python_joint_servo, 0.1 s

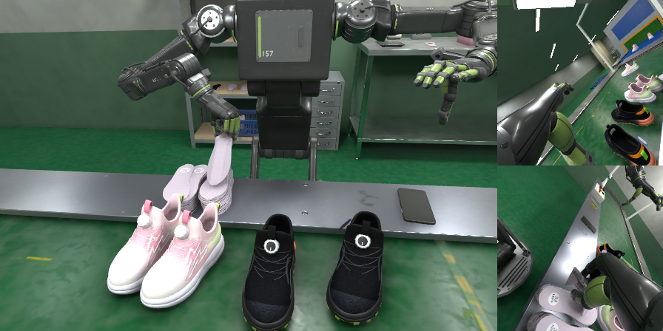R joints 20 57 -31 137 74 -72 -27, 303 -147 144, 10 -2 -99, 13 99 -1, 7, tips 16 31 125, 15 61 126, 7 44 68, -10 41 60, -21 40 54. L joints 39 91 -48 110 165 -26 -83, 470 307 295, 45 -44 -77, -54 56 -63, 96, tips 15 36 106, 21 -130 107, 4 -130 108, -13 -131 104, -31 -124 84. Torso joints 442. Camera 1147 40 513, -88 -13 -46, -13 99 -3
right.servo_j([0.347, 0.988, -0.537, 2.399, 1.285, -1.262, -0.469])
right.gripper.move(0.007)
right.move_thumb(0.016, 0.031, 0.125)
right.move_index(0.015, 0.061, 0.126)
right.move_middle(0.007, 0.044, 0.068)
right.move_ring(-0.010, 0.041, 0.060)
right.move_little(-0.021, 0.040, 0.054)
left.servo_j([0.672, 1.590, -0.832, 1.914, 2.873, -0.455, -1.445])
left.gripper.move(0.096)
left.move_thumb(0.015, 0.036, 0.106)
left.move_index(0.021, -0.130, 0.107)
left.move_middle(0.004, -0.130, 0.108)
left.move_ring(-0.013, -0.131, 0.104)
left.move_little(-0.031, -0.124, 0.084)
torso.move(0.442)

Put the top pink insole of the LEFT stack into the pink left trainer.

right.servo_j([0.253, 1.054, -0.527, 2.409, 1.312, -1.189, -0.575])
right.gripper.move(0.000)
right.move_thumb(0.016, 0.033, 0.124)
right.move_index(0.015, 0.058, 0.125)
right.move_middle(0.007, 0.044, 0.070)
right.move_ring(-0.010, 0.041, 0.062)
right.move_little(-0.021, 0.039, 0.056)
left.servo_j([0.672, 1.590, -0.832, 1.914, 2.872, -0.455, -1.443])
left.move_little(-0.031, -0.126, 0.084)
